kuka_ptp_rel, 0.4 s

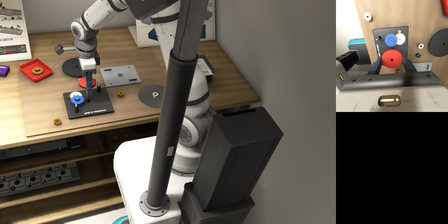R joints -32 22 117 0 41 -59, 445 242 128, 0 0 -100, 100 1 0, 57. Torso joints 480. Base. Camera -541 402 981, 63 -33 -70, -34 -93 13

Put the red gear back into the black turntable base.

PTP_REL {A1 0.05, A2 0.40, A3 0.44, A4 0.00, A5 -0.85, A6 -0.05}
GRIP(47.4)
